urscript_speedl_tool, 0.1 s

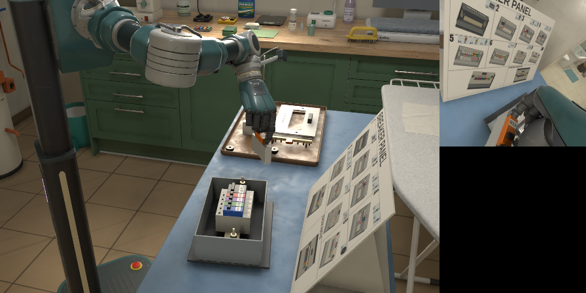R 103 516 997, -1 100 1, 35 1 -93, 25, tips 15 19 124, 15 73 125, 6 45 63, -10 43 56, -22 42 51. Base. Camera 695, 0 48 88, 100 1 0

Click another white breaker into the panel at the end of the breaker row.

speedl(in_tool([-0.196, 0.166, 0.003, 0.03, 0.02, -1.39]), a=5)
rq_move(227)
set_thumb([0.000, 0.000, 0.000])
set_index([0.000, 0.000, 0.000])
set_middle([0.000, 0.000, 0.000])
set_ring([0.000, 0.000, 0.000])
set_little([0.000, 0.000, 0.000])
set_base([0.000, 0.000, 0.00])
